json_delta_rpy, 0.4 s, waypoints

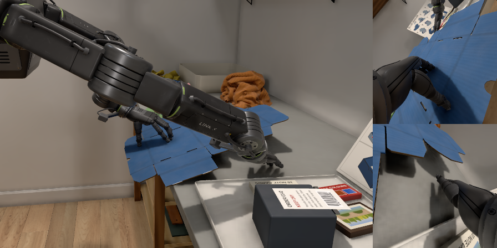R 651 -233 -14, 8 9 -99, 69 71 12, 23, tips 46 87 63, 22 119 84, 3 126 89, -15 121 82, -33 101 74. L 430 34 10, 35 1 -94, -82 48 -30, 81, tips 12 11 103, 17 -88 105, 3 -91 105, -11 -90 102, -24 -88 86. Base. Camera 289 -1046 390, 21 94 -28, 98 -21 3

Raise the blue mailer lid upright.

{"right": {"position": {"x": 0.1, "y": 67.5, "z": 0.0}, "rotation": {"roll": -0.3, "pitch": 0.2, "yaw": 0.0}, "grip": 0.29, "thumb": {"thumb_x": 0.3, "thumb_y": 0.4, "thumb_z": -0.3}, "index": {"index_x": 0.0, "index_y": 1.8, "index_z": -2.6}, "middle": {"middle_x": 0.0, "middle_y": 2.7, "middle_z": -3.7}, "ring": {"ring_x": -0.2, "ring_y": -0.6, "ring_z": 0.3}, "little": {"little_x": -0.4, "little_y": 1.5, "little_z": -2.6}}, "left": {"position": {"x": 0.7, "y": 0.6, "z": -3.2}, "rotation": {"roll": 0.2, "pitch": -0.6, "yaw": 0.0}, "thumb": {"thumb_x": 0.3, "thumb_y": -1.0, "thumb_z": 0.2}, "index": {"index_x": 0.0, "index_y": -1.3, "index_z": -0.8}, "middle": {"middle_x": 0.4, "middle_y": 1.7, "middle_z": 0.3}, "ring": {"ring_x": 0.0, "ring_y": 0.5, "ring_z": 0.0}, "little": {"little_x": 0.5, "little_y": 0.2, "little_z": 0.1}}, "base": {"forward": -0.3, "left": 0.0, "turn_left": 0.0}}
